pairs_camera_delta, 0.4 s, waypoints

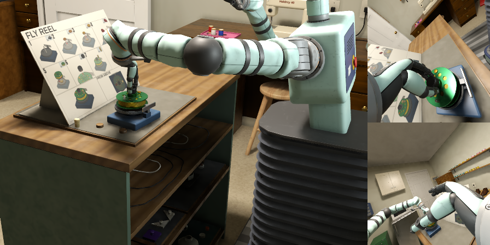R 154 -412 1623, -9 52 -85, -90 -40 -15, 81, tips 13 -10 103, 18 89 104, 3 90 105. L -157 -101 1429, -3 92 39, -6 39 -92, 26, tips 13 -20 105, 20 -59 106, 6 -59 105. Camera 601, 3 -92 -40

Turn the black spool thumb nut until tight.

R: position x=+1 y=+0 z=+0 rotation rx=+0.0 ry=+0.0 rz=+0.1 | L: position x=+1 y=-1 z=+0 rotation rx=+1.9 ry=-46.6 rz=-20.5 grip=+6 thumb thumb_x=+0 thumb_y=+3 thumb_z=+0 index index_x=+0 index_y=-3 index_z=+0 middle middle_x=+0 middle_y=-2 middle_z=+0
